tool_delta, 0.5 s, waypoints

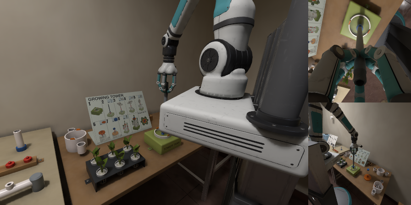R 76 163 768, -1 100 0, 16 0 -99, 16, tips 0 -15 146, 15 -5 146, 10 13 146, -10 13 146, -15 -5 146. Base. Camera 1254, 1 30 95, 100 -5 0

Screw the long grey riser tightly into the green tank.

R500498504500500500485t500508495i487504493m493490493r508489493l512505493 B500500500
